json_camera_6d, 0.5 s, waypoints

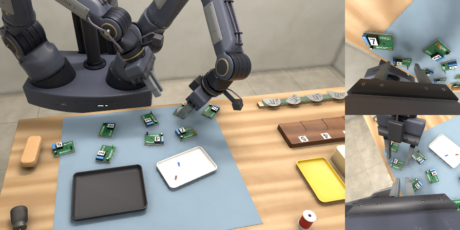R -44 -72 900, 46 72 52, -17 65 -74, 13. L 48 -25 936, -46 43 78, -56 54 -63, 66. Camera 636, 4 -74 -67
{"right": {"position": [-0.044, -0.072, 0.900], "rotation": [0.871, -0.250, -0.423, -0.174, 0.648, -0.742], "gripper": 0.013}, "left": {"position": [0.048, -0.025, 0.936], "rotation": [0.687, 0.727, 0.011, -0.559, 0.538, -0.632], "gripper": 0.066}}

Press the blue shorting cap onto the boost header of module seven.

{"right": {"position": [-0.056, -0.095, 0.876], "rotation": [0.841, -0.504, -0.194, 0.120, 0.524, -0.843], "gripper": 0.013}, "left": {"position": [0.041, -0.003, 0.835], "rotation": [0.490, 0.840, -0.232, -0.815, 0.347, -0.464], "gripper": 0.026}}
